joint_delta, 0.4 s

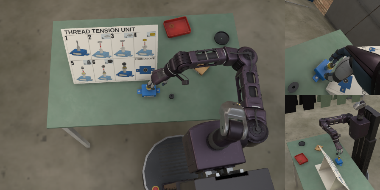R joints 88 16 -83 109 93 -60 -6, 371 133 113, 1 0 -100, -12 99 -1, 36, tips 12 15 105, 20 63 105, 6 64 105, -8 34 55, -18 33 50. Torso joints 609. Base. Camera -66 281 1278, 33 -6 -94, -15 -99 0

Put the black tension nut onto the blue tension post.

R451623455633439541508501t500500500i500500500m500500500r500500500l500500500 T498 B500500500
